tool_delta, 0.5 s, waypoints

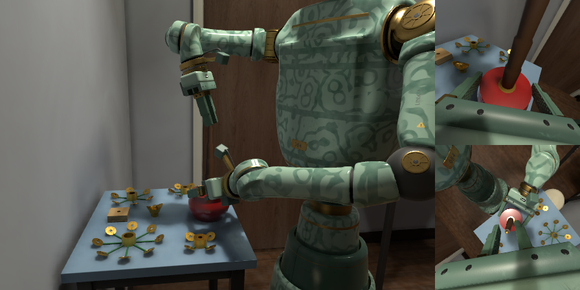R -15 120 786, 31 95 -9, -29 0 -96, 30. L -16 310 785, -46 42 78, 86 1 51, 100. Base. Camera 383, 0 23 97, 100 -2 0

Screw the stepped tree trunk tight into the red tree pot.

R482500550500462500500 L500500500500500501495 B500500500
